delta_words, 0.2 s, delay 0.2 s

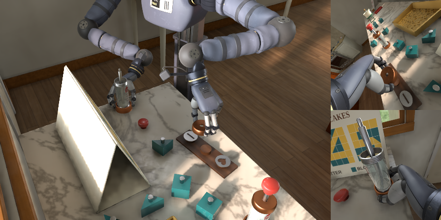R -169 769 932, 10 67 -74, -98 -5 -18, 59, tips 15 10 124, 24 84 125, 6 84 125, -10 43 56, -22 42 51. L 117 647 679, 0 100 -1, -50 1 87, 53, tips 16 -13 124, 23 -82 125, 7 -81 126, -10 -42 58, -22 -41 53. Base. Camera 787, 0 65 76, 100 0 0

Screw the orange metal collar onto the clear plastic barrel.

R right 0 close 14t502529495i499483498m500486498r500500500l500500500 L left 77 up 33 away 66 ccw 5 close 15t500493500i500503500m500505499r500500500l500500500 B500500500
